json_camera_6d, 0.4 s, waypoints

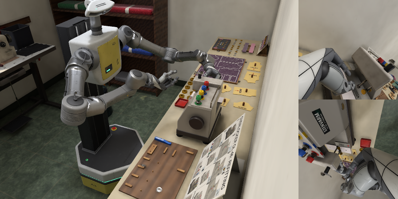R 139 -126 1304, 84 -52 15, 27 64 72, 16, tips 15 28 134, 17 73 136, 7 47 80, -11 43 71. L 335 -93 1425, -58 65 -49, -79 -31 53, 7, tips 16 -34 134, 17 -67 135, 7 -47 80, -11 -43 71. Base. Camera 894, -4 -83 -55
{"right": {"position": [0.139, -0.126, 1.304], "rotation": [0.468, 0.565, -0.680, 0.267, 0.643, 0.718], "gripper": 0.016, "thumb": [0.015, 0.028, 0.134], "index": [0.017, 0.073, 0.136], "middle": [0.007, 0.047, 0.080], "ring": [-0.011, 0.043, 0.071]}, "left": {"position": [0.335, -0.093, 1.425], "rotation": [-0.188, -0.693, -0.696, -0.790, -0.314, 0.527], "gripper": 0.007, "thumb": [0.016, -0.034, 0.134], "index": [0.017, -0.067, 0.135], "middle": [0.007, -0.047, 0.080], "ring": [-0.011, -0.043, 0.071]}, "base": [0.000, 0.000, 0.000]}

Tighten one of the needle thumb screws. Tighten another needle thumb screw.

{"right": {"position": [0.142, -0.053, 1.342], "rotation": [0.291, 0.656, -0.696, -0.010, 0.730, 0.684], "gripper": 0.016, "thumb": [0.015, 0.028, 0.134], "index": [0.016, 0.073, 0.136], "middle": [0.007, 0.047, 0.080], "ring": [-0.011, 0.043, 0.070]}, "left": {"position": [0.335, -0.093, 1.425], "rotation": [-0.189, -0.694, -0.695, -0.790, -0.314, 0.527], "gripper": 0.008, "thumb": [0.016, -0.034, 0.134], "index": [0.017, -0.068, 0.135], "middle": [0.007, -0.047, 0.080], "ring": [-0.011, -0.044, 0.071]}, "base": [0.000, 0.000, 0.000]}
